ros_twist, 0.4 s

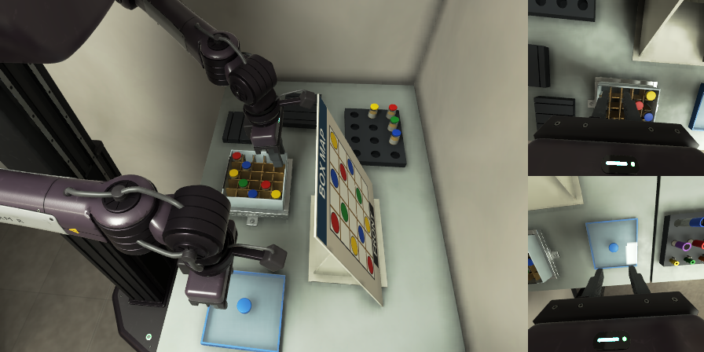R 276 -228 142, -1 0 -100, -1 -100 0, 46. L 337 82 94, 20 0 -98, -1 -100 0, 25. Base. Camera 392 -420 708, -11 58 -80, 99 11 -5

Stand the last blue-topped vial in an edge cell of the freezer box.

right_twist: {linear: {x: -0.001, y: 0.001, z: 0.000}, angular: {x: 0.00, y: 0.00, z: 0.00}}
right_gripper: {position: 0.046}
left_twist: {linear: {x: 0.156, y: 0.169, z: 0.000}, angular: {x: 0.00, y: 0.01, z: 0.00}}
left_gripper: {position: 0.032}
cmd_vel: {linear: {x: 0.000, y: 0.000}, angular: {z: 0.000}}
